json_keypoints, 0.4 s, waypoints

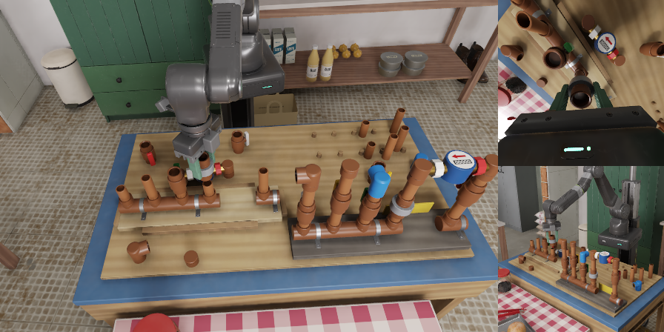R 614 -228 181, 0 0 -100, -73 69 0, 46. Base. Camera 1144 -236 763, -65 14 -75, 25 97 -3
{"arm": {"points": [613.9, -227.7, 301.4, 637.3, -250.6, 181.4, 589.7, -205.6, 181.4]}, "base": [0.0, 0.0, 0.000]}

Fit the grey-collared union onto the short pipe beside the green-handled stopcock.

{"arm": {"points": [619.2, -228.9, 289.5, 639.8, -247.0, 169.4, 598.2, -210.1, 169.6]}}
